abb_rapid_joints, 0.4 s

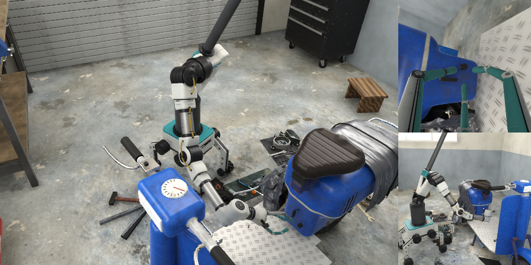R joints 51 21 4 49 -94 60 -83, 845 -246 395, 61 65 -46, -44 -21 -87, 42, tips 0 -27 200, 24 14 200, -24 14 200. Torso joints 43. Base. Camera 1129 -1244 1680, -50 61 -62, 77 64 0
MoveAbsJ [50.9,21.2,3.6,48.7,-93.9,59.6,-83.4], vmax, fine, tool0;
g_MoveTo 42.0;
Set_thumb [0.0,-27.3,199.6];
Set_index [23.7,13.8,199.8];
Set_middle [-23.8,13.8,199.8];
Set_torso [43.4];
Set_base [0.0,0.0,0.0];

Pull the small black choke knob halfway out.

MoveAbsJ [59.2,16.0,1.9,33.6,-93.8,55.4,-91.9], vmax, fine, tool0;
g_MoveTo 42.2;
Set_thumb [0.0,-27.1,199.8];
Set_index [24.0,14.0,199.9];
Set_middle [-24.0,14.0,199.9];
Set_base [-0.1,0.0,0.0];
